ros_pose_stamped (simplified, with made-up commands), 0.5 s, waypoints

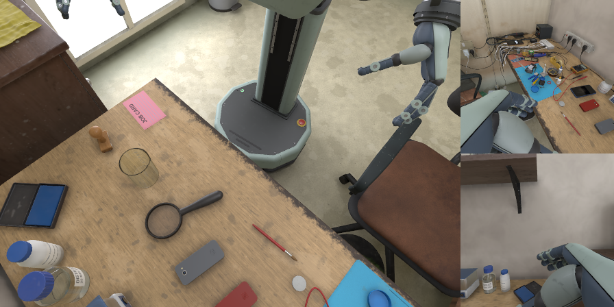R 513 -182 315, 58 63 -51, 81 -51 29, 81, tips 13 -10 103, 18 89 104, 3 90 105, -11 90 102. L 391 360 316, 64 -44 -62, -29 -90 34, 81, tips 13 10 103, 18 -89 104, 3 -89 105, -11 -90 102. Camera 751 316 652, -36 -26 -90, -57 82 0
right_pose: {position: {x: 0.5125, y: -0.1817, z: 0.3152}, orientation: {x: -0.722, y: -0.483, z: -0.480, w: 0.118}}
right_gripper: {position: 0.0806}
right_thumb: {thumb_x: 0.0125, thumb_y: -0.0103, thumb_z: 0.1033}
right_index: {index_x: 0.0178, index_y: 0.0890, index_z: 0.1043}
right_middle: {middle_x: 0.0033, middle_y: 0.0896, middle_z: 0.1053}
right_ring: {ring_x: -0.0106, ring_y: 0.0899, ring_z: 0.1022}
left_pose: {position: {x: 0.3914, y: 0.3604, z: 0.3157}, orientation: {x: 0.898, y: -0.068, z: 0.375, w: 0.218}}
left_gripper: {position: 0.0806}
left_thumb: {thumb_x: 0.0126, thumb_y: 0.0103, thumb_z: 0.1033}
left_index: {index_x: 0.0178, index_y: -0.0890, index_z: 0.1043}
left_middle: {middle_x: 0.0034, middle_y: -0.0895, middle_z: 0.1053}
left_ring: {ring_x: -0.0106, ring_y: -0.0901, ring_z: 0.1021}

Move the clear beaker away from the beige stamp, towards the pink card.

right_pose: {position: {x: 0.5130, y: -0.1817, z: 0.3154}, orientation: {x: -0.722, y: -0.483, z: -0.480, w: 0.118}}
left_pose: {position: {x: 0.4074, y: 0.3478, z: 0.3103}, orientation: {x: 0.899, y: -0.086, z: 0.370, w: 0.218}}
